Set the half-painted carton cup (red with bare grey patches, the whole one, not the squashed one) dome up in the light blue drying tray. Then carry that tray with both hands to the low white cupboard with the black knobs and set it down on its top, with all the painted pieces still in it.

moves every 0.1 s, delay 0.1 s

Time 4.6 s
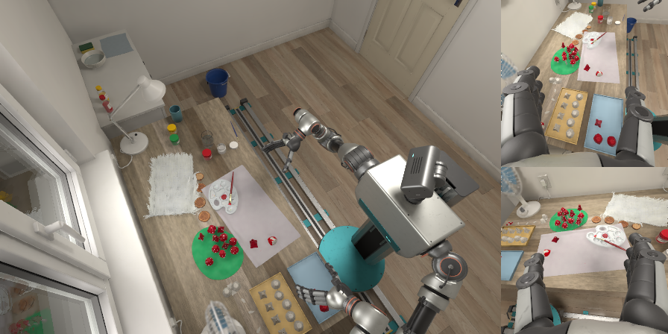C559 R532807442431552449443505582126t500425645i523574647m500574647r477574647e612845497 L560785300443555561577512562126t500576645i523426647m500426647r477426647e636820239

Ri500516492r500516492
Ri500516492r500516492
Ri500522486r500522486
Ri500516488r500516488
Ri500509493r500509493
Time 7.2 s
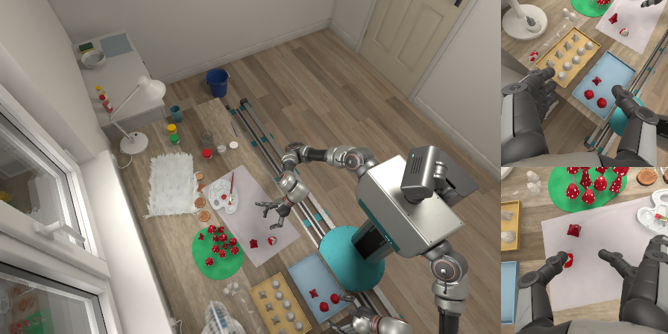C559 R527852376446580472455501589043t500465645i523598633m500526645r477598634e561842468 L589824275440574530542497591088t500554646i523448647m500448647r477448647e684830229

R513532473504502495500t500502500m500506501e488504475 L514520488500493496500
R504531478503501496500e496508480 L512517489499494496500
R500526485 L509513492499495497500
R500520492500500498500 L507509495500497497500
R501513497500500499500 L505505496500498498500
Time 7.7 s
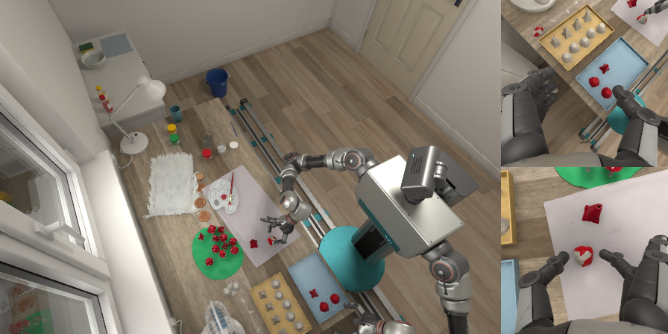C559 R530867365451584477457500590047t500467645i523598633m500531646r477598633e559845458 L595832270442578524532495594089t500554645i523448647m500448647r477448647e695829229

R500507499 L503503497
R500503500 L501502499
hold
hold
hold
R500501500500501499500
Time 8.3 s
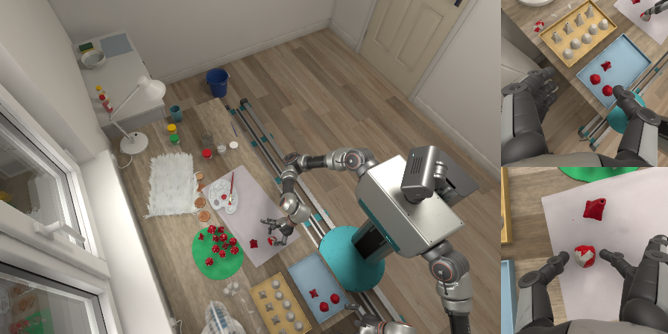C559 R530869365451584477457500590047t500467645i523598633m500531646r477598633e560846459 L596833269443579523532495595089t500554645i523448647m500448647r477448647e696828229

R500504500500502499500
R499505500501502498500
R499505500501502498500
R500505500500503498500
R500506500500503498500e498499498
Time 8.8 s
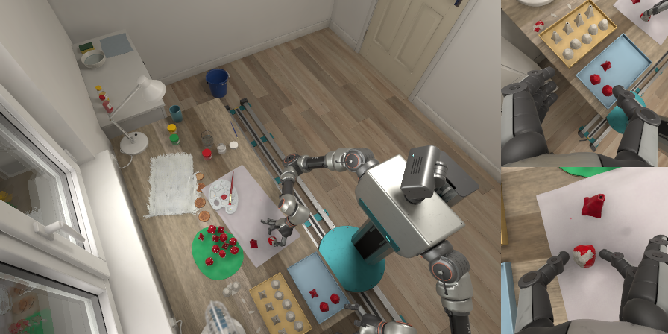C559 R530871365453586479461501592047t500467645i523598633m500531646r477598633e560847457 L596833269443579523532495595089t500554645i523448647m500448647r477448647e696828229

R500505500500502499500e495496499
R500505500501502499500e495495500
R500505500e497496501
R500505500
R500505501
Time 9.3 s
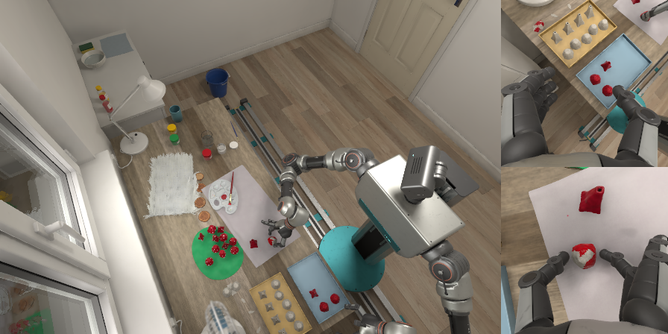C559 R530874365453587481464500593047t500467645i523598633m500531646r477598633e558845457 L596833269443579523532495595089t500554645i523448647m500448647r477448647e696828229

R500506500
R500506500
R500505500
R500505500
R500500500
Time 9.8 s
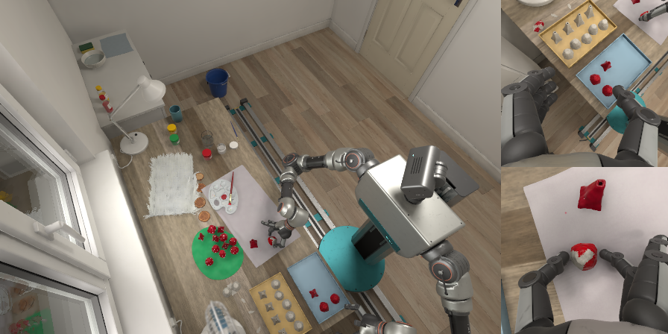C559 R530877365453586481464501593047t500467645i523598633m500531646r477598633e559846458 L596833269443579523532495595089t500554645i523448647m500448647r477448647e696828229

hold
hold
hold
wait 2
Rm500500501
Rt500505500m500496500
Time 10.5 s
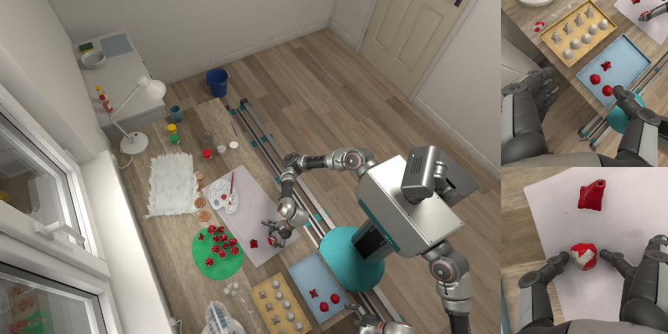C559 R530877365454587481464500593047t500467645i523598633m500531646r477598633e559846458 L596833269443579523532495595089t500554645i523448647m500448647r477448647e696828229

Rm500495500
Rt500505500m500495500
Rt500505500m500495500
Rt500505500m500495500
Rt500499500m500495500
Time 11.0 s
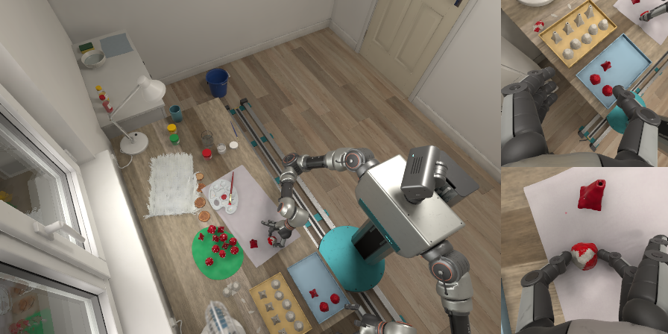C559 R530877365453587481464500593037t500472645i523598633m500527647r477598633e559846458 L596833269443579523532495595089t500554645i523448647m500448647r477448647e696828229

Rt500501500m500498500
Rt500505499i500503497m500493498r500503497
Rt500508498i500499500m500491497r500499500
Ri500497502r500497502
Ri500497502r500497502
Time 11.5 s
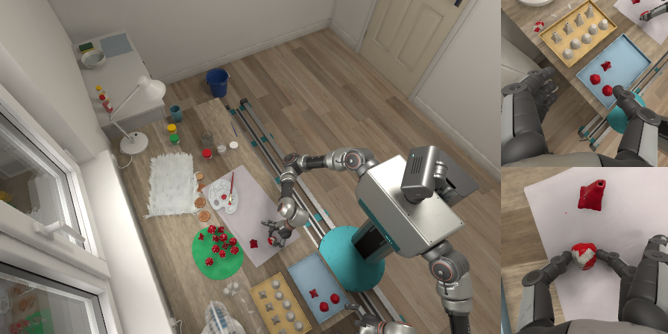C559 R530877365453587482464500593034t500472645i523595636m500525646r477596635e559846458 L596833269443579523532495595089t500554645i523448647m500448647r477448647e696828229

R500499500i500499501r500497502
hold
R500498499i500502499r500499501
R500497499
R499496500
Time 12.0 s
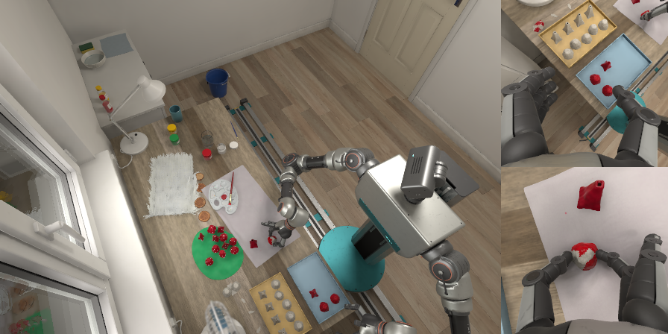C559 R530876365453587482464500593034t500473645i523591638m500525646r477591639e559845457 L596833269443579523532495595089t500554645i523448647m500448647r477448647e696828229

R500495500
R500494500
R500493500
R500492501
R500491500
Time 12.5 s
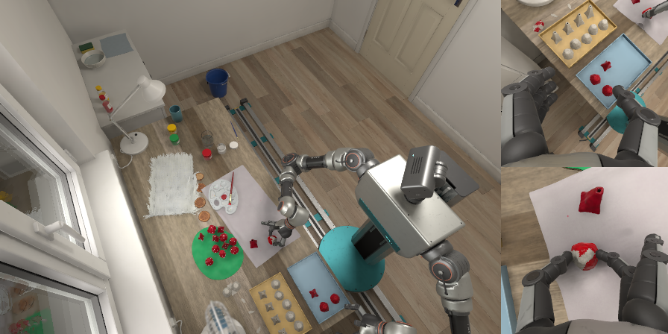C559 R530872365454587482464500593034t500473645i523592638m500525646r477592638e557844457 L596833269443579523532495595089t500554645i523448647m500448647r477448647e696828229

R500491500
R500493500
hold
hold
R500500500
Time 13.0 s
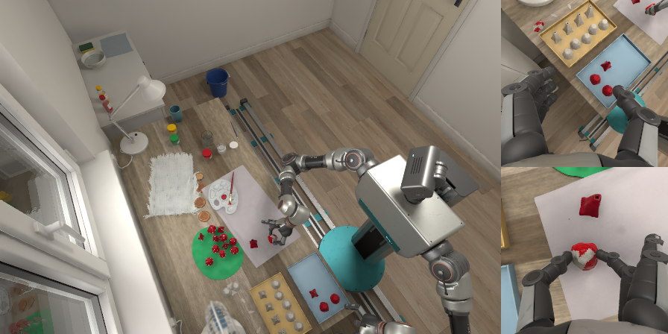C559 R530869365454587482464500593034t500473645i523592638m500525646r477592638e556843456 L596833269443579523532495595089t500554645i523448647m500448647r477448647e696828229

R500496499
R501490498500499500500e493492499
R506485495500497500500e486485497
R511482490500495500500e483483493
R518482483500492499500e481482486
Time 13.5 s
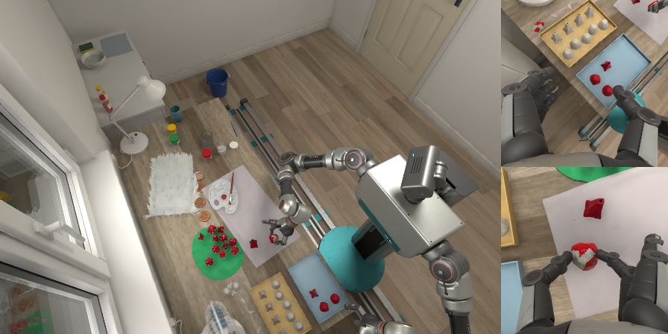C559 R533863363454586479460500592034t500473645i523592638m500525646r477592638e551838454 L596833269443579523532495595089t500554645i523448647m500448647r477448647e696828229

R525484476501488499500e480482480
R531487471501485499500e484488473
R534490467501483499500e485489469
R536494466501483499500e488493465
R537496466501483499500
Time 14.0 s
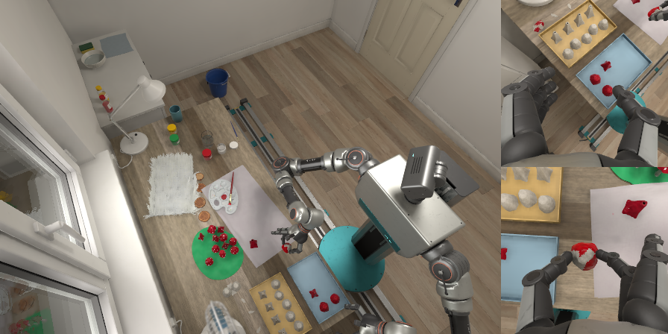C559 R550857347462587469436499577034t500473645i523592638m500525646r477592638e543831439 L596833269443579523532495595089t500554645i523448647m500448647r477448647e696828229

R537499465501482499500
R537501465500482499500
R537504466500483499500
R536506467501483499500
R533511469501484499500
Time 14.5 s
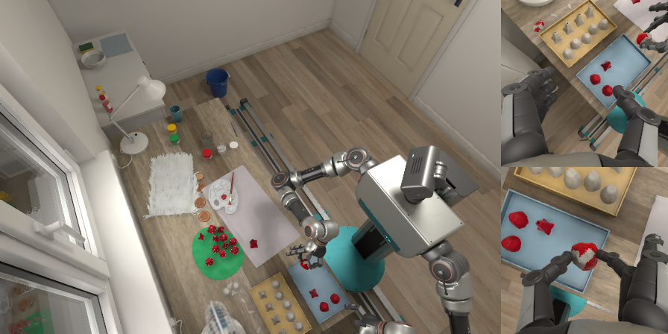C559 R571858328475588461415499552034t500473645i523592638m500525646r477592638e544834418 L596833269443579523532495595089t500554645i523448647m500448647r477448647e696828229

R529516472500486499500e511511477
R523520478500489499500
R518522483500491499500
R512523489500494499500
R508522493499496500500
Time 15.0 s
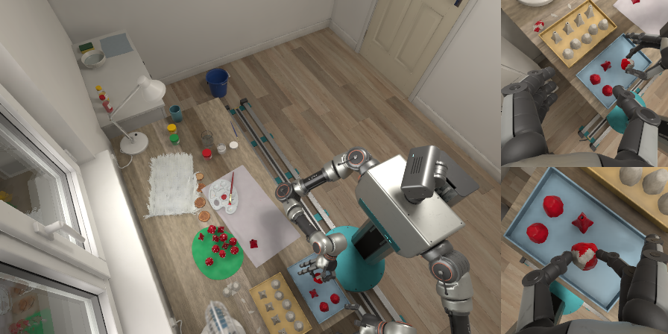C559 R583869316484589458406499534034t500473645i523592638m500525646r477592638e549839409 L596833269443579523532495595089t500554645i523448647m500448647r477448647e696828229

R504518497499498500500
R502514499
R500509500
R500505500
hold
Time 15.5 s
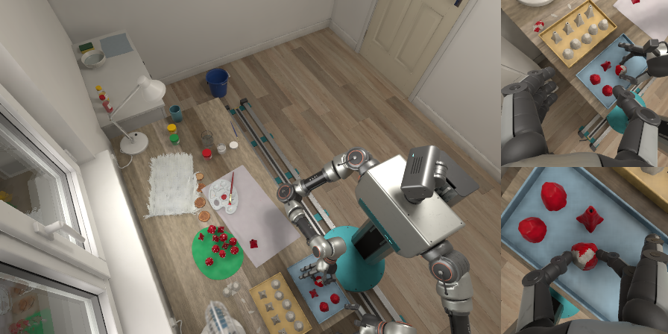C559 R584876315485589457405500533034t500473645i523592638m500525646r477592638e550842410 L596833269443579523532495595089t500554645i523448647m500448647r477448647e696828229

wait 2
Rt500503499m500496499
Rt500501500m500499500
Rt500499500m500501500
Rt500498500m500501500
Rt500497500m500502500
Rt500497500m500503500
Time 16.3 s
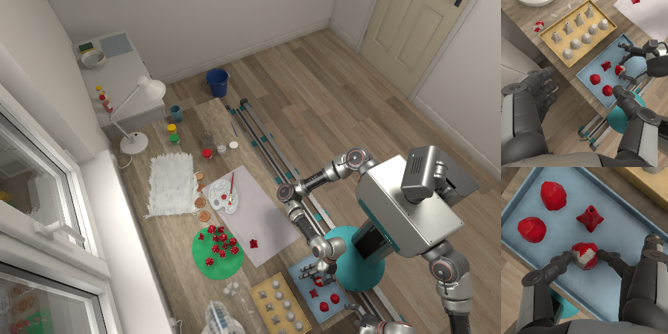C559 R584876315485589457405500533038t500471645i523592638m500527647r477592638e550842410 L596833269443579523532495595089t500554645i523448647m500448647r477448647e696828229

Rt500496500i500504497m500505500r500504497
Ri500507494r500506496
Rt500497500r500508493
Ri500507494r500507494
R500498500i500506495r500506495
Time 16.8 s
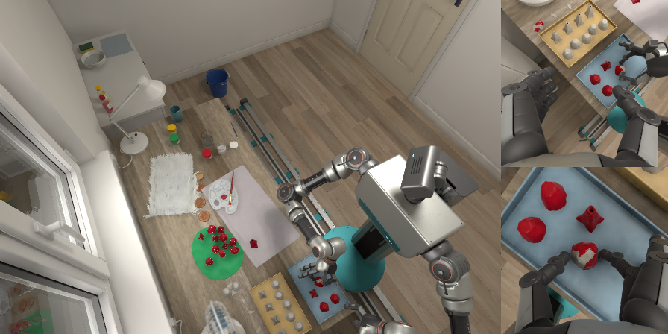C559 R584876315485589457405500533046t500467645i523597633m500532647r477597634e550842410 L596833269443579523532495595089t500554645i523448647m500448647r477448647e696828229

R500494500r500504497
R500488500
R500482500
R500478500
R500475500
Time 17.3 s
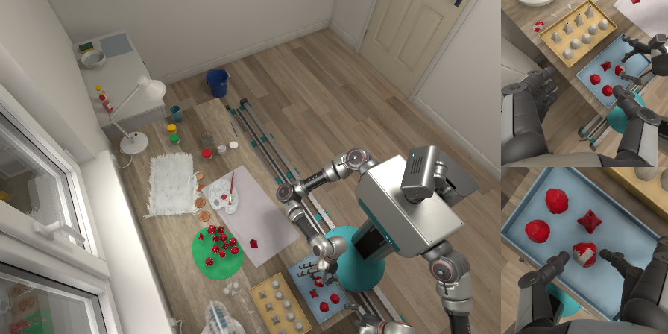C559 R584869315485589457405500533047t500467645i523602630m500532647r477602629e549838408 L596833269443579523532495595089t500554645i523448647m500448647r477448647e696828229

R500478500e497493491
R500484500e499496494
R500492500
R500497499
hold
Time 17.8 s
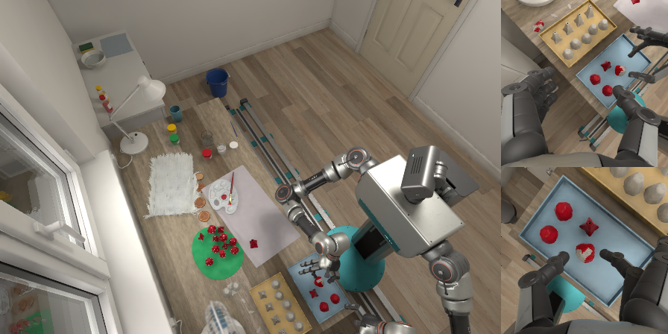C559 R584861316485589457405500533047t500467645i523602629m500532647r477602629e548836405 L596833269443579523532495595089t500554645i523448647m500448647r477448647e696828229

R500500500
hold
Rt500498501i500499501m500502501r500499501
Rt500487504i500493506m500512503r500492506
Rt500476504i500482512m500527503r500485511
Rt500467501i500476515m500531500r500480513
Rt500470497i500479511m500529497r500479511
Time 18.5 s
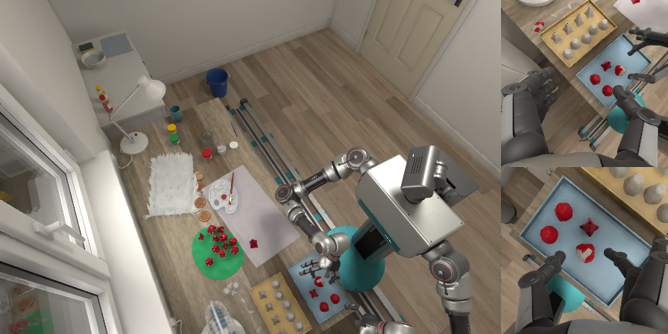C559 R584861315485589457405500533080t500452649i523591638m500550650r477592637e548836405 L596833269443579523532495595089t500554645i523448647m500448647r477448647e696828229

Rm500518496
Rt500488497m500510498
Rt500493498i500498501
hold
R499500501t500509499i500493500m500494500r500493500 L500501501
